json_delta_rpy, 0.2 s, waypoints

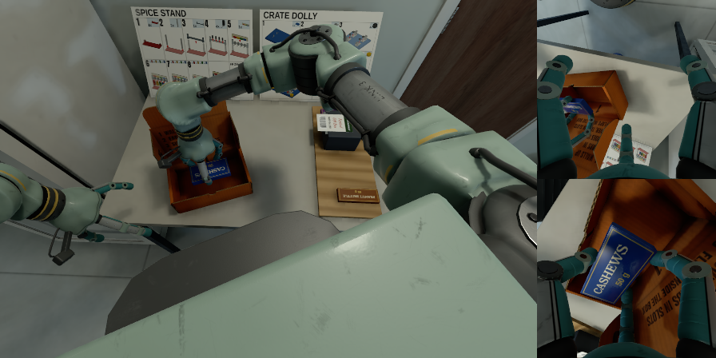R 492 3 105, 0 0 -100, 100 -9 0, 69, tips 0 -48 146, 34 20 146, -33 20 146. L 400 221 141, 6 -34 -94, -17 93 -34, 142, tips 0 80 147, 69 -40 147, -70 -40 147. Base. Head -23 60. Camera 87 -23 675, 45 -19 -87, -38 -92 0

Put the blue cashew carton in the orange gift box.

{"right": {"position": {"x": 21.4, "y": -2.2, "z": -32.8}, "rotation": {"roll": 0.0, "pitch": 0.1, "yaw": -0.5}, "grip": 0.38, "thumb": {"thumb_x": 0.0, "thumb_y": 12.6, "thumb_z": -1.8}, "index": {"index_x": -1.2, "index_y": -7.6, "index_z": -1.0}, "middle": {"middle_x": 3.3, "middle_y": -9.4, "middle_z": -1.8}}, "left": {"position": {"x": 0.4, "y": 0.2, "z": -0.2}, "grip": 0.86, "thumb": {"thumb_x": 0.0, "thumb_y": -11.5, "thumb_z": 0.0}, "index": {"index_x": -10.6, "index_y": 5.8, "index_z": 0.0}, "middle": {"middle_x": 10.1, "middle_y": 5.8, "middle_z": 0.0}}, "base": {"forward": 0.1, "left": -0.1, "turn_left": 0.0}, "head": {"pan": 0.1, "tilt": 0.0}}
